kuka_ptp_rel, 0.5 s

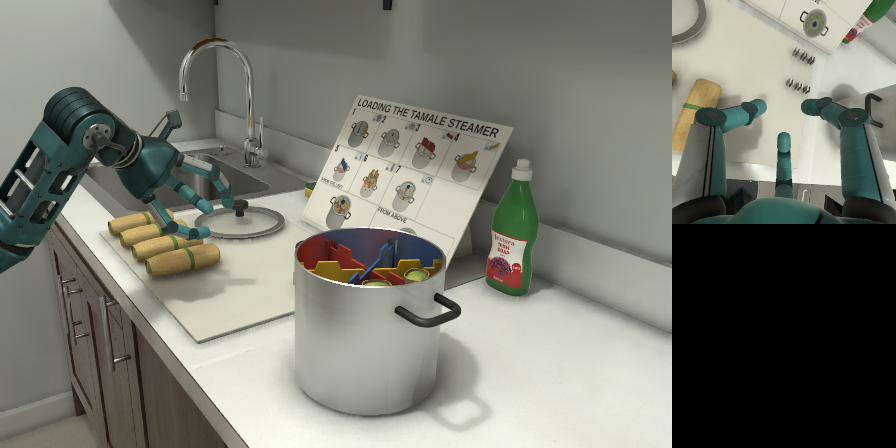R joints 79 6 139 49 -103 87, 259 -369 147, 29 -67 -68, -90 -44 5, 48, tips 0 -32 152, 28 16 152, -28 16 152. Torso joints 738. Camera -593 -561 449, 94 0 -35, 1 -100 2

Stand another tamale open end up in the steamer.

PTP_REL {A1 -13.94, A2 -14.19, A3 3.74, A4 -7.54, A5 3.33, A6 -24.48}
GRIP(48.0)
